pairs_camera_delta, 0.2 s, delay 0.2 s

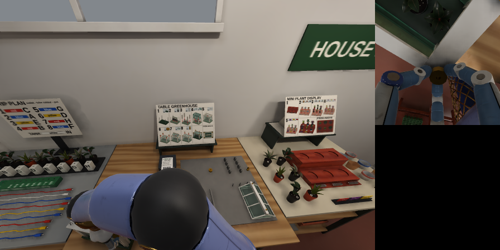R -277 422 483, -1 82 58, 100 4 -5, 21, tips 0 -18 146, 18 9 147, -15 8 146. Base. Camera 805, 0 -81 -58

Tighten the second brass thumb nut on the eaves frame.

position x=+1 y=+0 z=+0 rotation rx=+0.5 ry=-16.6 rz=-12.3 grip=+6 thumb thumb_x=+0 thumb_y=-4 thumb_z=+0 index index_x=+4 index_y=+2 index_z=+0 middle middle_x=-3 middle_y=+2 middle_z=+0 | base forward=+0 left=+0 turn_left=+0.0
